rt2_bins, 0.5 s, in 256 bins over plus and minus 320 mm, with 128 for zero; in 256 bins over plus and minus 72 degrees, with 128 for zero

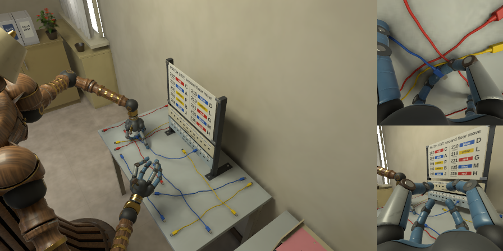R 567 -55 1024, 66 69 31, 66 -34 -67, 50, tips 0 -35 179, 35 0 179, 0 35 179, -34 0 179. L 585 423 780, -1 0 -100, -96 -29 1, 9, tips 0 15 162, 139 0 163, 0 -14 161, -139 0 163. Base. Camera 365 -934 2049, 31 69 -65, 92 -40 2

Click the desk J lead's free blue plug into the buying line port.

0 128 128 128 128 128 128 190 128 128 128 128 128 128 128 128 128 128 128 128 128 127 135 128 128 128 255 128 128 128 125 128 130 128 128 128 131 128 130 128 128 128
